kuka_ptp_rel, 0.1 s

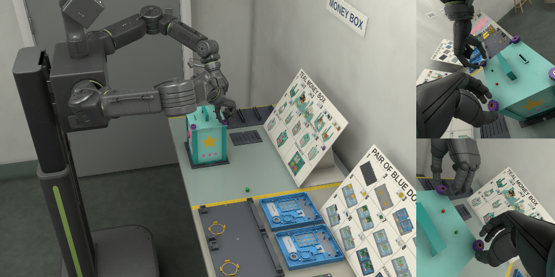R joints 111 35 -119 112 63 -51 71, 532 -72 198, -1 -1 -100, 94 33 -1, 22, tips 11 22 104, 21 58 105, 5 56 104, -8 34 50, -18 33 46. L joints 100 38 -107 94 114 -46 -31, 531 68 199, 0 2 -100, -23 97 2, 23, tips 14 -21 105, 20 -57 105, 5 -56 106, -8 -33 51, -18 -34 46. Torso joints 740. Base. Camera 198 -1426 1092, 16 80 -58, 98 -21 -2

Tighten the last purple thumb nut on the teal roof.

R: PTP_REL {A1 -1.45, A2 0.93, A3 1.44, A4 -2.91, A5 11.37, A6 2.30, A7 -19.70}
R: GRIP(27.8)
R: SET_middle({middle_x 0.0, middle_y 1.4, middle_z 1.0})
R: SET_little({little_x 0.5, little_y -0.6, little_z 0.9})
L: PTP_REL {A1 3.28, A2 -1.17, A3 -3.67, A4 3.12, A5 -11.02, A6 0.95, A7 20.04}
L: GRIP(28.2)
